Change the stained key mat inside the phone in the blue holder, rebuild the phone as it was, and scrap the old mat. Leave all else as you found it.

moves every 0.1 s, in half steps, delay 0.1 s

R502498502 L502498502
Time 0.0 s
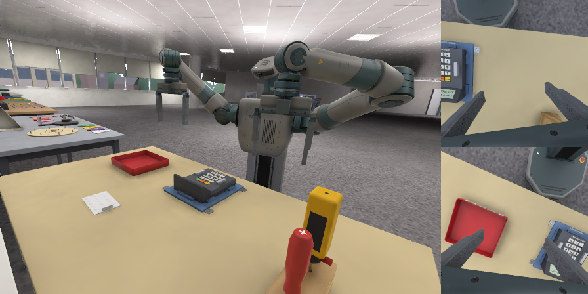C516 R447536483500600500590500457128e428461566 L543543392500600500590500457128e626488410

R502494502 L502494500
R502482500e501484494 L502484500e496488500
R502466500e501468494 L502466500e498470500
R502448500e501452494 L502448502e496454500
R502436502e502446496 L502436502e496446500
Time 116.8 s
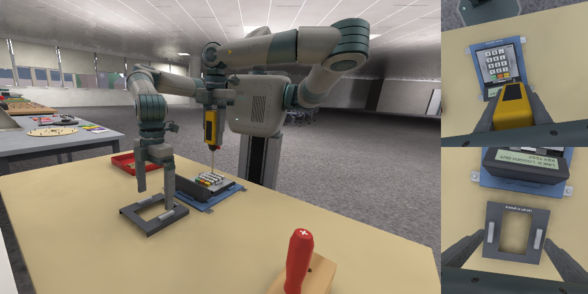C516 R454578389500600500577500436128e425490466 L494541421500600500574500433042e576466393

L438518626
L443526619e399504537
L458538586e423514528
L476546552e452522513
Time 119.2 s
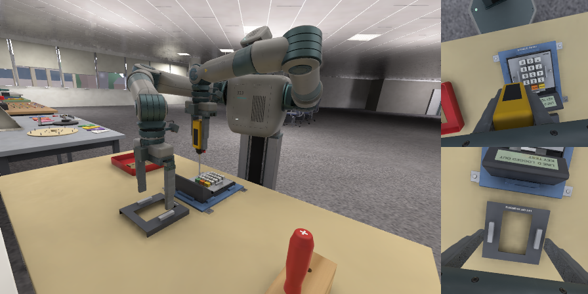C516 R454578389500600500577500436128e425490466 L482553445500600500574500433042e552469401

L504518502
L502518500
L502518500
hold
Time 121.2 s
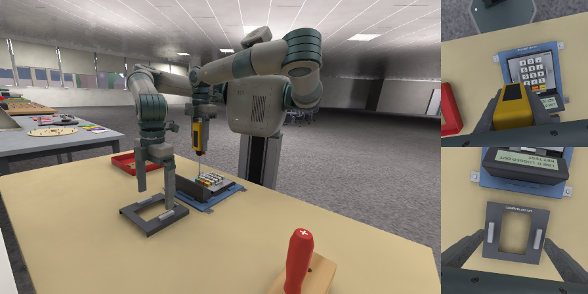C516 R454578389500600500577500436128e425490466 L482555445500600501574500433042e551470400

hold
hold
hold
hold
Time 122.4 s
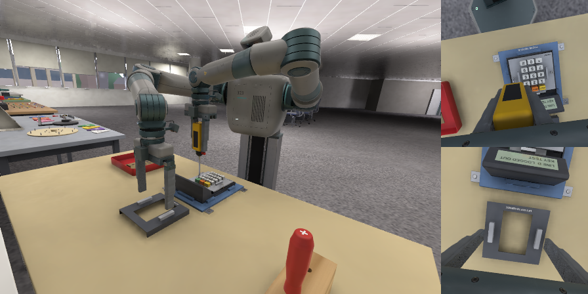C516 R454578389500600500577500436128e425490466 L482555445500600500575500434042e551470401

R502516500 L502496500
R502524500 L502496500500494500500
R502526500 L502494500498486500500
R502530500 L502494500498486500500
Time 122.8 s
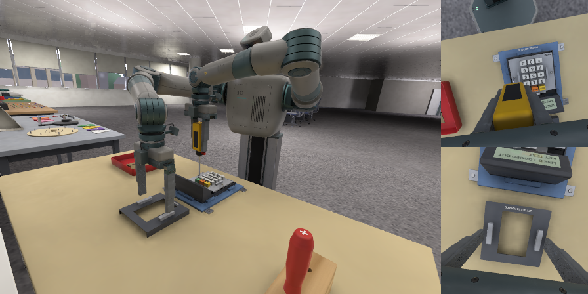C516 R454581389500600501577500436128e425491466 L482555445500600501576500435042e551470400

R502532502
R502524502 L502486502
R502512502 L502480502
L502478502
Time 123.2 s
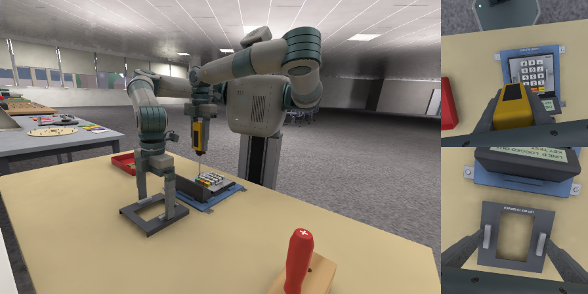C516 R454586389500600500577500437128e426495465 L482554445500600500579500439042e551470401

hold
hold
hold
hold
R502498502500500500460 L504474500
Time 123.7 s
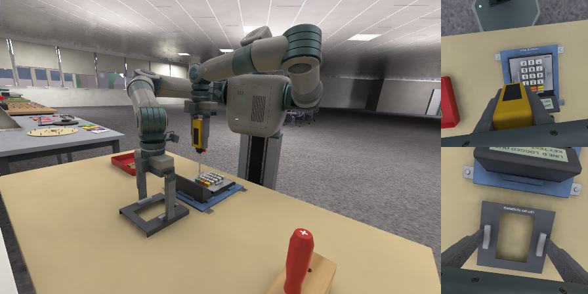C516 R455586389500600500577500436128e426495465 L482552445500600500579500439042e552468401

R502498502500500500460 L508450497
R502498502498500500490 L537440472500504502500e552472488
R502498502498500500490 L568450447500508500500e590480470
R502498500500500500490 L597468424500510500500e619494459
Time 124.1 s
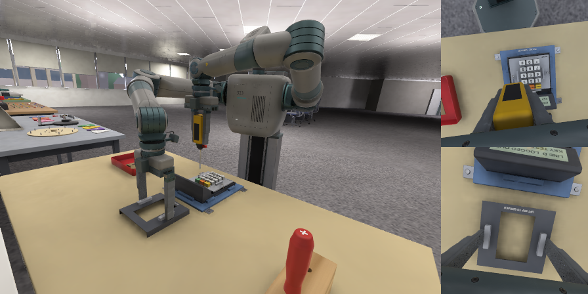C516 R454586389500600500577500437125e426495465 L483546444500600500579500439042e554465401

L608488417500510500500e625510457
L597516426500508500500e611526462
L577540442500508498500e584538467
L546554467e545542477
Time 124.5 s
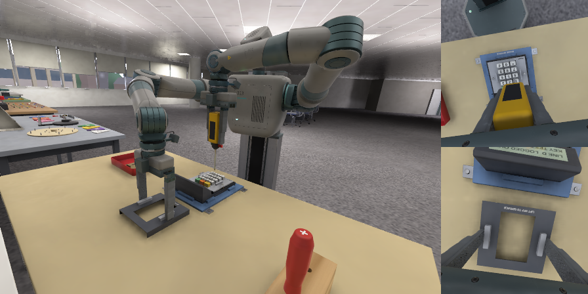C516 R455586388500600500577500437125e426495465 L499543431499600500575501434042e575465394

L520556486e512540485
L504548498e495532491
L500540502e493528493
L500522502e496518496
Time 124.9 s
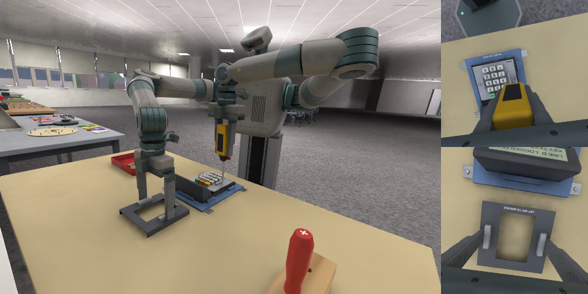C516 R455586388500600500577500436125e426495465 L505553426501600500574500433042e580471391

L502518500e498514496
Le498516496
hold
hold
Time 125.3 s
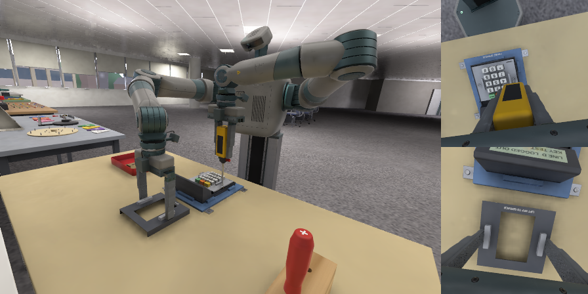C516 R455586389500600500577500437125e426495465 L505554426500600500574500433042e580472391

hold
hold
hold
hold
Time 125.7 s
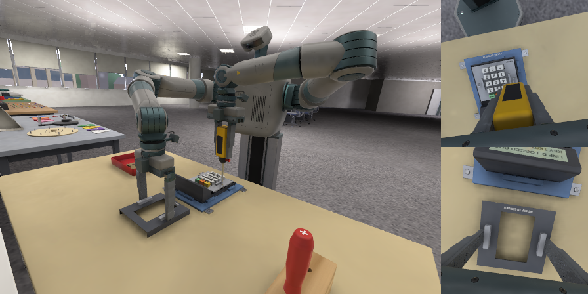C516 R455586389500600500577500437125e426495465 L505554426500600500574500433042e580472390

hold
hold
hold
hold
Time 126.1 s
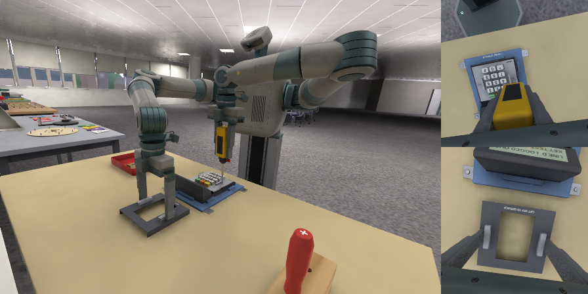C516 R455586389500600500577500437125e426495465 L505554426500600500574500433042e580473390

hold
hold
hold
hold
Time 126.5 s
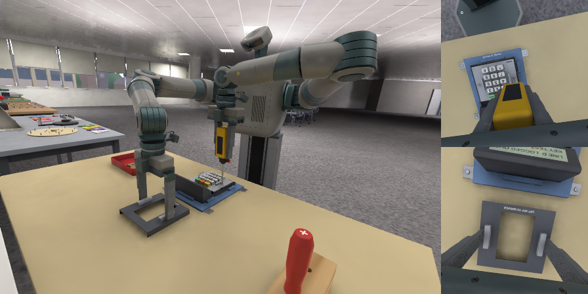C516 R455586389500600500577500437125e426495465 L505554426500600500574500433042e580473390

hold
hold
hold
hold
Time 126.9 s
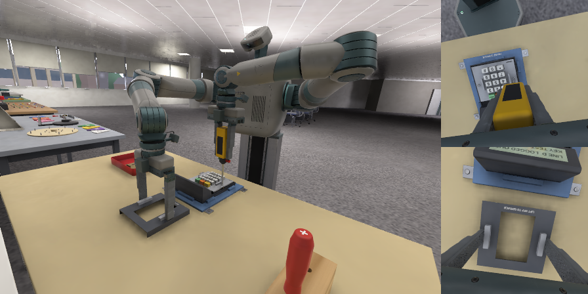C516 R455586388500600500577500437125e426495465 L505555426500600501574500433042e580473390

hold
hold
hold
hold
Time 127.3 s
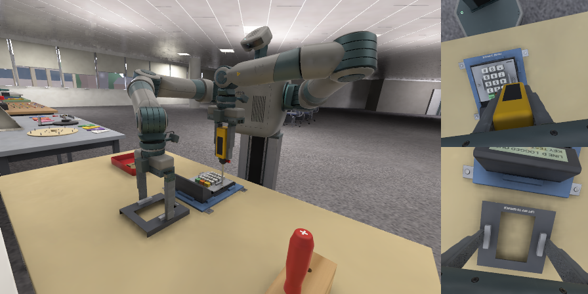C516 R455586388500600500577500437125e426495465 L505555426500600500574500433042e580473390

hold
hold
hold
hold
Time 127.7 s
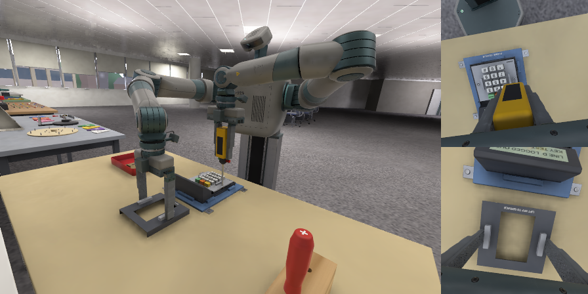C516 R455586389500600500577500437125e426495465 L505555426501600500575499434042e580472391

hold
L504502500
L502496500
L502494500500494500500
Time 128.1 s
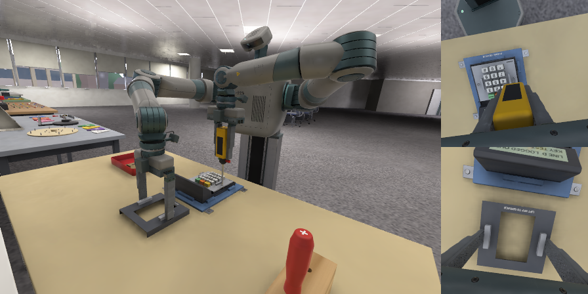C516 R455586388500600500577500437125e426495465 L505555426500600500575500434042e580473390

R502498502 L502494500500486500500
hold
L502492502498492500500
L502486502
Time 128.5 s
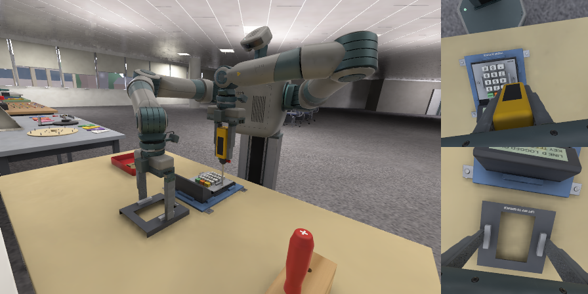C516 R455586388500600500577500437125e426495465 L505555426500600501578500438042e580473390

L502478502498498500500
hold
hold
hold
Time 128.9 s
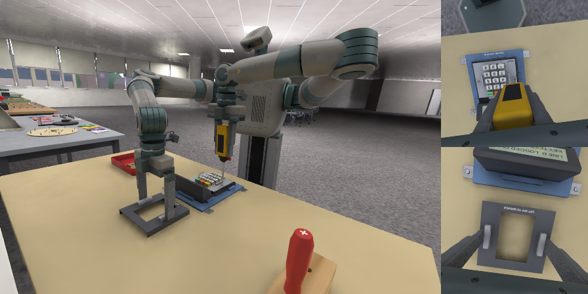C516 R455586388500600500577500437125e426495465 L505552426500600500579500439042e580471391

L500496502
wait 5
L500496504
hold
hold
hold
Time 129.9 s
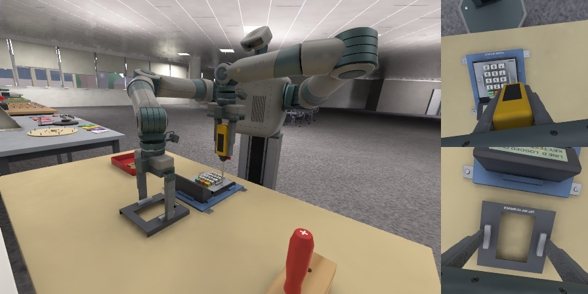C516 R455586388500600500577500437125e426495465 L505552426500600500579500439042e580471391

R502474502 L502474502
R503446506 L505452494e513474505
R514410518 L516440462500502500500e540474502
R528394537 L532448425e567488495
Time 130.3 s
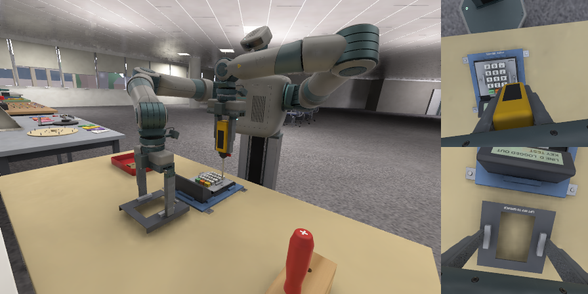C516 R455581389500600500577500436125e425493466 L505548426500600500579500439042e581469391

R548400560 L544462392500502500500e579508491
R566420580 L550476377500502500500e582516489
R580452595 L550484373498504500500e573518492
R585474606 L550486373498504500500
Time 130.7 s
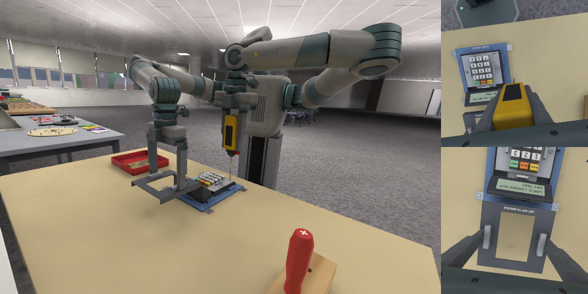C516 R463566398500600499577500437125e422481471 L512542408500600501578501438042e593468390

R586490612 L550488373
R588496612e495474513 L550488373498502500500
R588500612 L550488373498502500500
R589504610 L548486372498504500500
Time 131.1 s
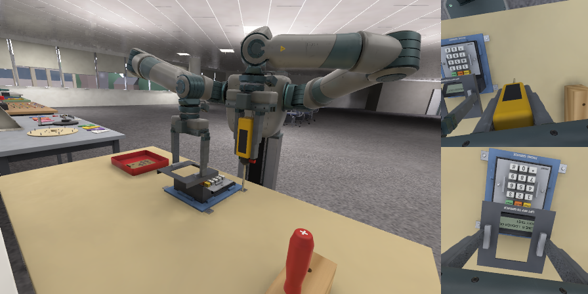C516 R477563416500600499577500436125e419475475 L520540386500600501577501437042e604471390

R587516608 L548486372
R580530599e518502482 L548486370498504500500e510510499
R555546570 L548488372e502508498
R528552539 L548488372496504500500e492508497
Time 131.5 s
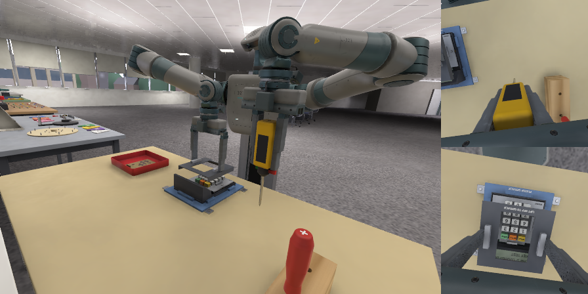C516 R492567433500600500577500436125e421472474 L529539364500600502576501435042e609474389

R510540515 L548488372e484510496
L546488372496504500500e472512495
L546492374e457516491
L543498382e447516492
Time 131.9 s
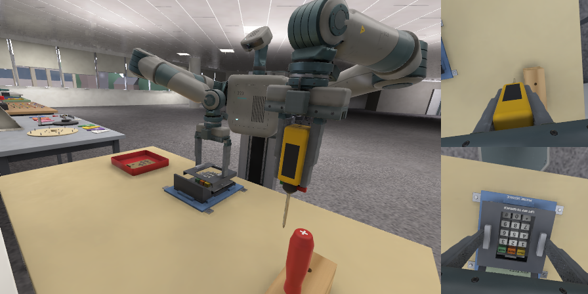C516 R494573436500600500577500436125e423476472 L537537341500600501575501433042e609476389

L534514409498502498500
L522524442
L509520473
L501510492496502500500
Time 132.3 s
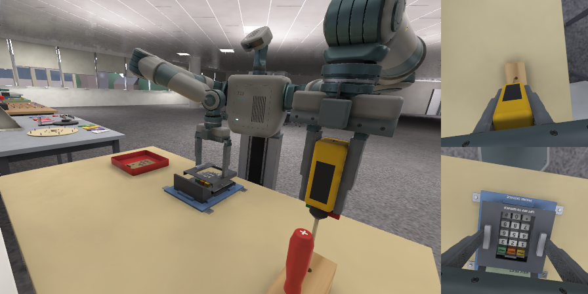C516 R494573436500600500577500437125e423476472 L543540326500600502574501433042e602479388

hold
hold
hold
hold
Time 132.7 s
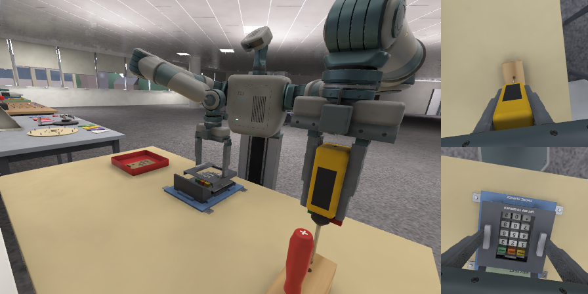C516 R494573436500600500577500437125e423476472 L543542325500600500573500432042e602480387

hold
hold
R498498504 L497492506
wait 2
R498498504
hold
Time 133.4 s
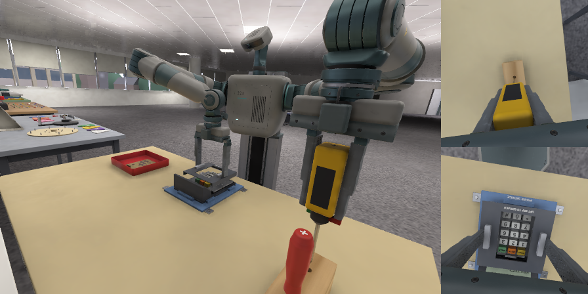C516 R494573436500600500577500437125e423476472 L542541325500600500573500432042e601480387

hold
R500502504 L500508504500498500500
R500506504 L500522504
R500512504 L500538504
R500518502 L500548504
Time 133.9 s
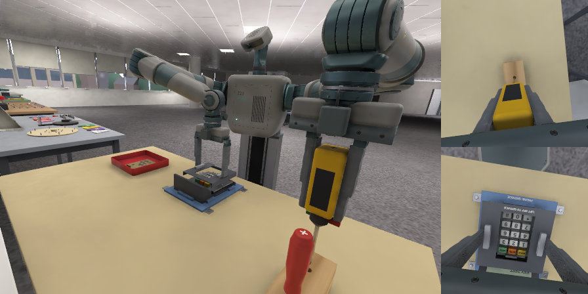C516 R494574437500600500577500437125e422476472 L542543325500600500574500433042e602481387

R500522502 L502564504
R500524502 L502574504e499538494
R500522502 L502566504
R500520502 L500550504
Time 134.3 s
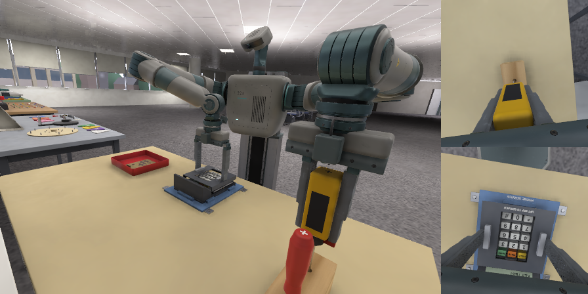C516 R494577436500600500577500437125e422479471 L543554325500600500574500433042e603486386

R498514504 L500524504
hold
hold
R500502504 L500496504
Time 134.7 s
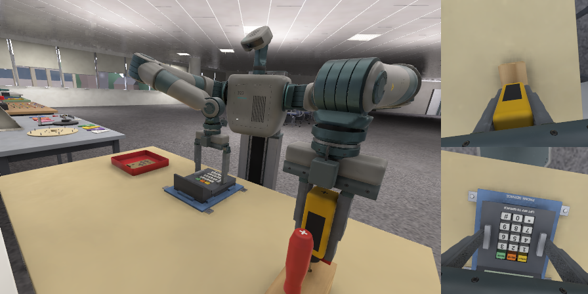C516 R494580436500600500577500437125e423480470 L543561326500600500574500433042e603489386

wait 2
R500508504 L500496504500500500535
R500514504
R500520504
R500524504 L500496502
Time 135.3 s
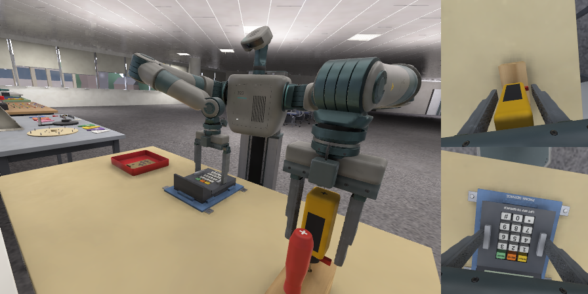C516 R494580436500600500577500437125e423480470 L543560326500600500574500433077e603489386

R500524504 L498482502
L498458502
R500516504 L500426502
R500508504 L500402502
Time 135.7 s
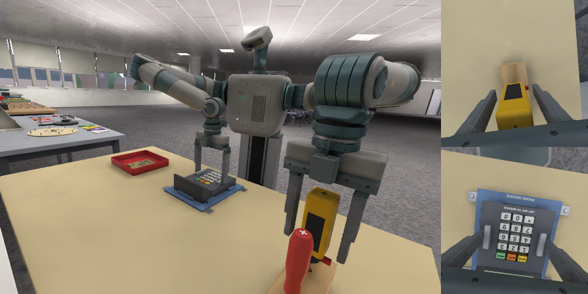C516 R494580436500600500577500437125e423481470 L543558326500600500574500433077e603488386

R500500504 L502388504e483444508
R500494504 L503384508
R500492504 L516388520
L525398533
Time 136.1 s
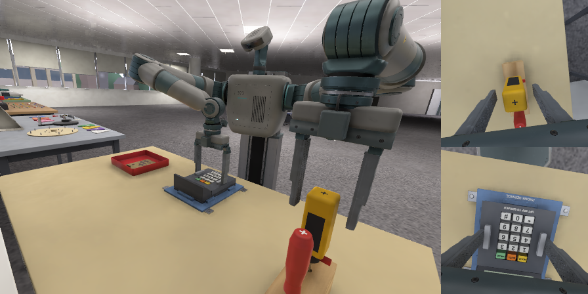C516 R494580436500600500577500437125e423481470 L543541326500600500574500433077e602480387

R500492504 L530418537
L529442533
L518468524
L509484513
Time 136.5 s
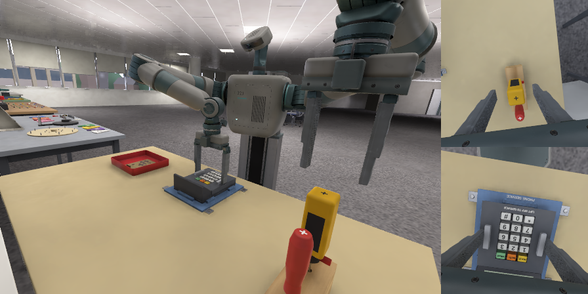C516 R494580436500600501577500437125e422481470 L547526331500600500574500433077e608473390

hold
hold
hold
R500496504
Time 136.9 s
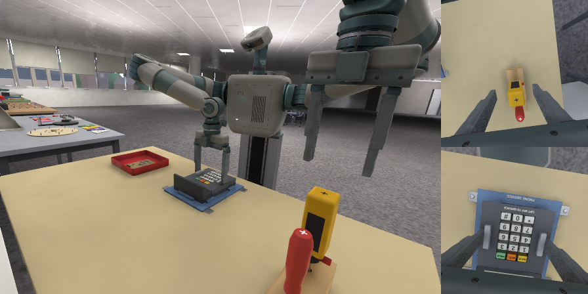C516 R494580436500600500577500437125e422481471 L548525332500600500574500433077e610472390

R500500504498500502510
hold
hold
R500500502500500500500
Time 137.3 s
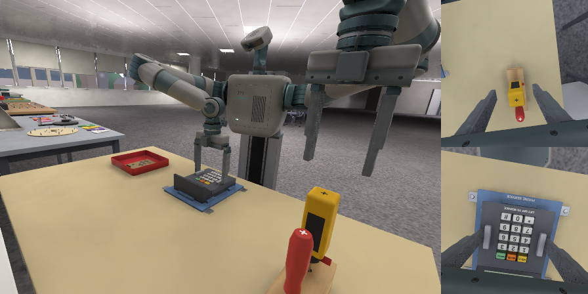C516 R494580437500600500577500437128e422481470 L548525332500600500574500433077e610472390

R500498502
R500482502
R500460502
R500436502e501458512
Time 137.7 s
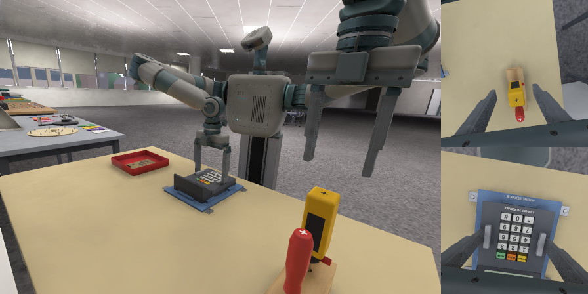C516 R494578436500600500577500437128e422480470 L548525332500600500574500433077e609472390

R500418502e498446518
R500400502e497438524
R498392504e499438526
R500404502e499446524
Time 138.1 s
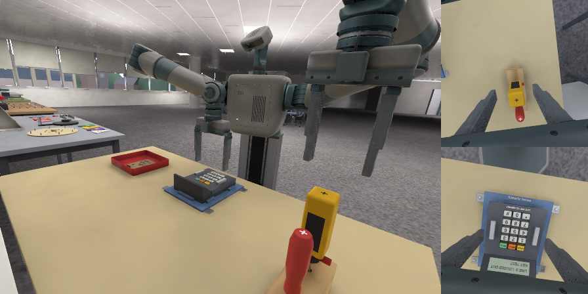C516 R494565436500600500577500437128e422472473 L548525332500600500574500433077e610472390

R500426502
R500456504
hold
hold
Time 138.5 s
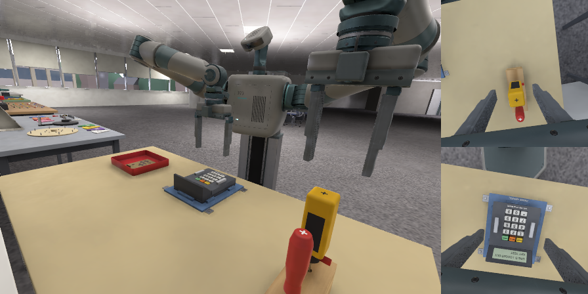C516 R494553436500600500577500437128e422463477 L548525332500600500574500433077e609472390

hold
hold
R500498502
hold
